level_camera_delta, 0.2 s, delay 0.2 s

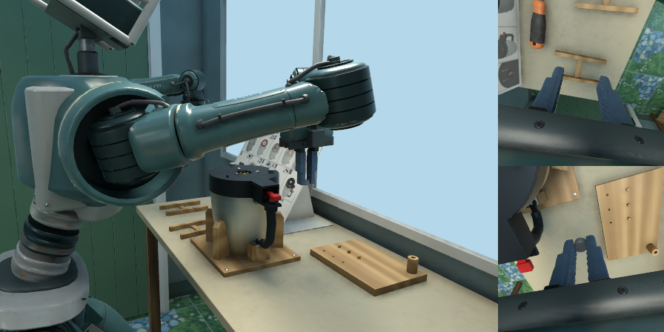R 129 219 887, 3 100 1, 90 -3 44, 14. L -164 223 1222, -1 100 1, -89 0 -45, 43. Base. Camera 1207, 0 21 98, 100 -1 0

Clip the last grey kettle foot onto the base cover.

R389471516500501502486 L500500500 B500500500
